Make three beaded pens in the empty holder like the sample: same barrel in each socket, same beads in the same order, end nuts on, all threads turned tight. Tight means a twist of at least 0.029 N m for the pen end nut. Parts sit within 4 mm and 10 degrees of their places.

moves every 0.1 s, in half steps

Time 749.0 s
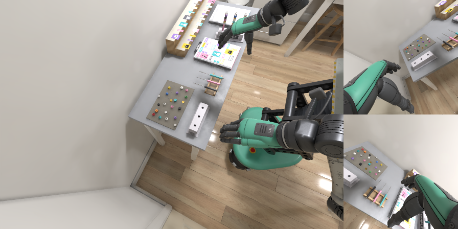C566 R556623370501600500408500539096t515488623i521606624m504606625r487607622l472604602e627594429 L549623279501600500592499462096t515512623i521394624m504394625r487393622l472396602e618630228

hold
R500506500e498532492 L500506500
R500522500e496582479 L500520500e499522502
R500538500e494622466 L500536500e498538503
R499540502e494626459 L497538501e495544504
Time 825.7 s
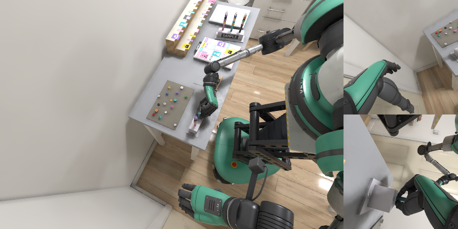C566 R521670317434551445560492421003t514534623i516559625m507545563r490542556l478541551e609647400 L516631237501600500598499479096t515512623i521394624m504394625r487393622l472396602e592639200

Rt501491501i499507500r500498503l501498503
Rt501491501m500499507r500499506l501498505
Rt502493501m500499504l500499503
Rm499499507r500500503l500500502
Rm499500505r500500502l500500502
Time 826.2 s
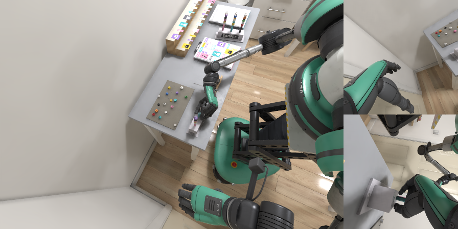C566 R522670317434551445560492421015t514525624i515566625m507544569r490541562l478539555e609647400 L516631237501600500598499479096t515512623i521394624m504394625r487393622l472396602e592639200

Rm499500505r500500502
Rm500500502
Rm500500502r500500502l500500502
R500498500t502497501i500502500r500500502
R500484500
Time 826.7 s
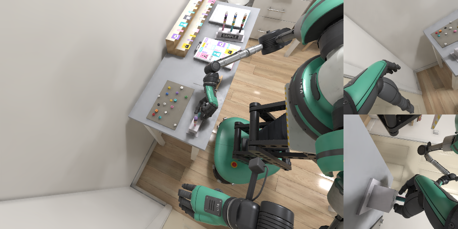C566 R522670317434551445560492421017t515523625i515567625m506543574r490540565l478539559e609647400 L516631237501600500598499479096t515512623i521394624m504394625r487393622l472396602e592639200

R500464500l501500501
R500434500t501500500
R502414501t499504499
R502398501
R500398500t499505499i500498500
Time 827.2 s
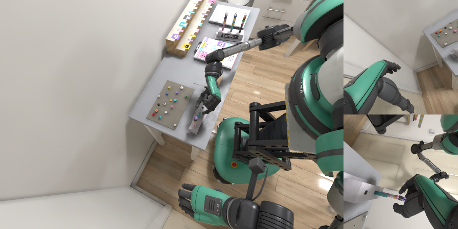C566 R522651317434551445560492421016t515525624i515568625m506543574r490541566l479539559e606643404 L516631237501600500598499479096t515512623i521394624m504394625r487393622l472396602e592639200

R496414507499506495500i500497499e475476518
R488438516495514488500t500507499i501493499m500500497r500500498l500500498e484480519
R481472524494524483500t500499500i499500500m500501500r500500501l500500501
R477500526493528480500t500502500i500497500m500500499r500500499l500500499
R475514530494530478500t500498501i499502501m500500502r500500501l500500501
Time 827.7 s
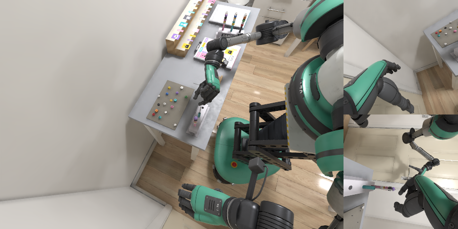C566 R517641323433558454544482412011t515528624i515564625m506544573r490540565l479539559e603639407 L516631237501600500598499479096t515512623i521394624m504394625r487393622l472396602e591639200

R475516530495530476500t500502500i500497500m500500501
R474516529495530476500t500499500i500502500
R474516529494530478500
R475516530494530478500
R475514530494530478500
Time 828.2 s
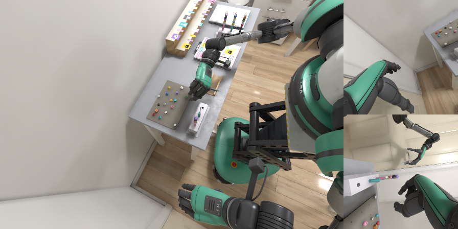C566 R511646331436570469515471405012t515528624i515565625m506544574r490540566l479539559e605638409 L516631237501600500598499479096t515512623i521394624m504394625r487393622l472396602e591639200

R474514531494530475500
R473516530494530475500
R473516530494530478500
R474514529494530478500
R474514529494532478500
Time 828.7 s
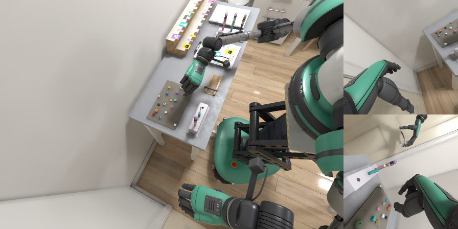C566 R505651339445581481483466407012t515528624i515566625m506544574r490540566l479539559e604638409 L516631237501600500598499479096t515512623i521394624m504394625r487393622l472396602e591639200

R474514529495530476500
R473516530495530476500
R472516532495530476500
R473516530494530478500
R473514530494530478500
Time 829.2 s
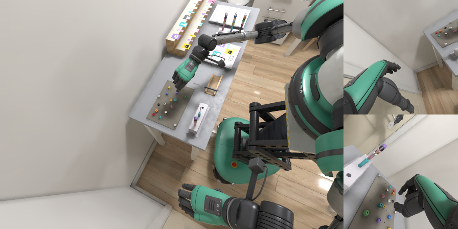C566 R498655347459591490452469418012t515528624i515566625m506544574r490540566l479539559e601638408 L516631237501600500598499479096t515512623i521394624m504394625r487393622l472396602e591639200

R473516530495530476500
R473516530495530476500
R473516530495530476500
R472516532497530477500
R472514532496530479500
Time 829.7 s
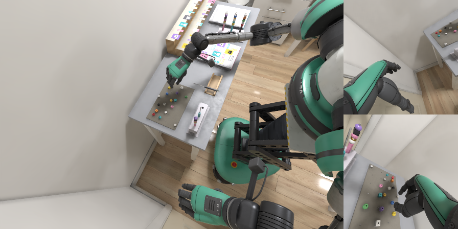C566 R492660356476597494427479435012t515528624i515566625m506544574r490540566l479539559e595638405 L516631237501600500598499479096t515512623i521394624m504394625r487393622l472396602e591639200

R473516530494530478500
R473516530494530478500
R472516532495530476500
R472516532495530476500
R473518530494528478500
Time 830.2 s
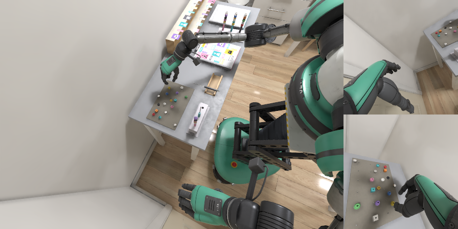C566 R485664364495600493409493458012t515528624i515566625m506544574r490540566l479539559e588637401 L516631237501600500598499479096t515512623i521394624m504394625r487393622l472396602e591639200

R477528526497524482500
R482534522498520487500
R490540513500512493500
R497538505
R500526500
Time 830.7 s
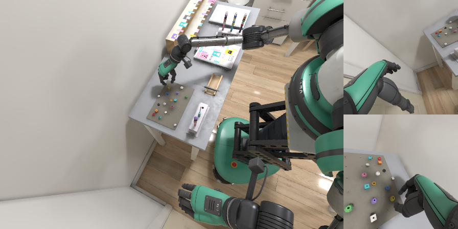C566 R483673368503600491405500469012t515528624i515566625m506544574r490540566l479539559e585637398 L516631237501600500598499479096t515512623i521394624m504394625r487393622l472396602e591639200

hold
hold
hold
R502506492
R503514488
R501520487
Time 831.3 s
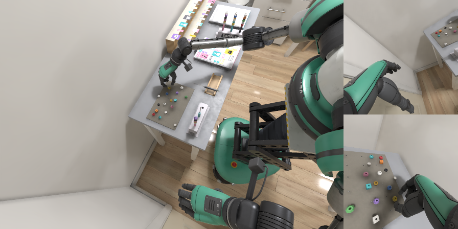C566 R483676366502600492405500469012t515528624i515566625m506544574r490540566l479539559e585638397 L516631237501600500598499479096t515512623i521394624m504394625r487393622l472396602e591639200

R501522491
R500520496
R500516500t500502500i500499500
R499510502t500504500i500497500
R500508500
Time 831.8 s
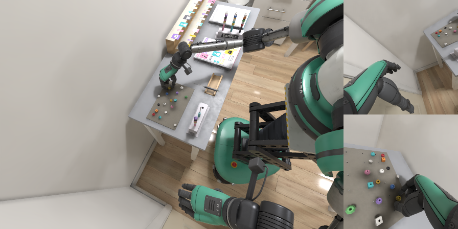C566 R483680365502600492405500469009t515530624i516564625m506544574r490540566l479539559e586639396 L516631237501600500598499479096t515512623i521394624m504394625r487393622l472396602e591639200

Rt500504500i500496500
Ri500496500
Rt500504500i500496500
Rt500504500i500496500
Rt500505500i500496500
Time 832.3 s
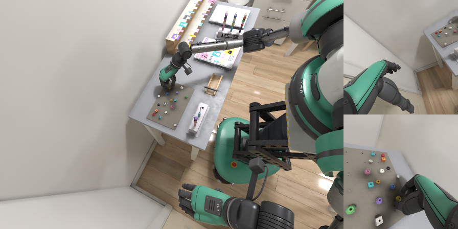C566 R483680365502600492405500469005t515532625i516560626m506544574r490540566l479539559e586639396 L516631237501600500598499479096t515512623i521394624m504394625r487393622l472396602e591639200

Rt500503499i500498499
Rt501506498i501495498m500500498r500500498l500500498
Rm500500497r500500497
R500500500t501507498i501494499l501500497
R500488500m500500497r500500497
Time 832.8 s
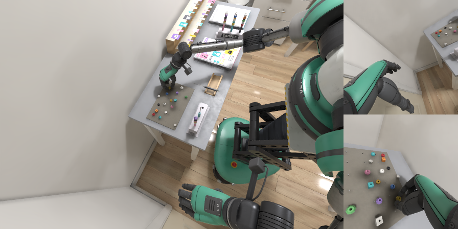C566 R483680365503600492405500469004t515533624i516559625m506544571r490540563l479539557e586639396 L516631237501600500598499479096t515512623i521394624m504394625r487393622l472396602e591639200

R503472499m500500497r500500497l501501498
R508458491m500500497l500501498
R517452480
R529446464500502500500m500500497r499501498l500501498
R540440452498504499500
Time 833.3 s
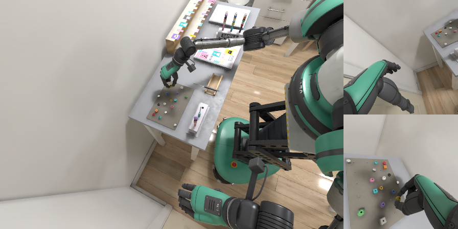C566 R487668360502600492405499470004t515533624i516559626m506544567r490541560l479541554e586638398 L515631237501600500598499479096t515512623i521394624m504394625r487393622l472396602e591639200

R545436443
R546436441501504498500
R547436440501504498500
R547436440
R547436440498502499500
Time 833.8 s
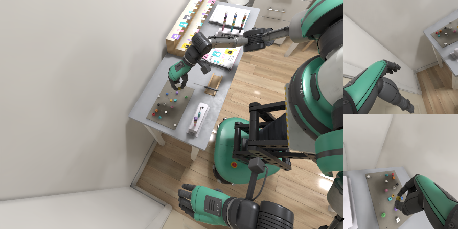C566 R499652345502600492404500473004t515533624i516559626m506544566r490541559l479541553e586639397 L516631237501600500598499479096t515512623i521394624m504394625r487393622l472396602e591639200

R546436441498504499500
R547438440501504498500
R548444438
R550458435501502498500
R551470433
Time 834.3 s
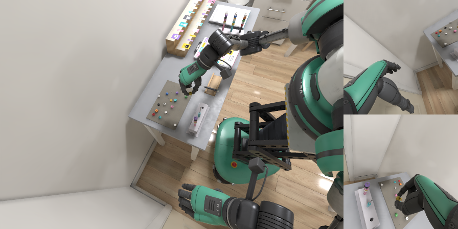C566 R511638329502600492403500476004t515533624i516559626m506544566r490541559l479541553e581638391 L516631237501600500598499479096t515512623i521394624m504394625r487393622l472396602e591639200

R550484435498502499500
R546494441
R535506456
R522512471
R509520489
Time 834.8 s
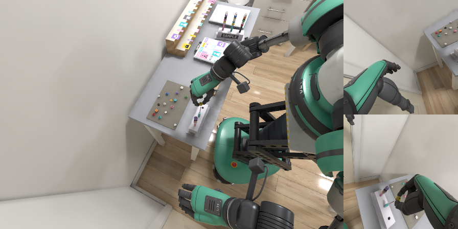C566 R520639317502600491403500477004t515533624i516559626m506544566r490541559l479541553e579640385 L516631237501600500598499479096t515512623i521394624m504394625r487393622l472396602e591639200

R504520498
R500514500
R500504500
hold
hold
R502502501
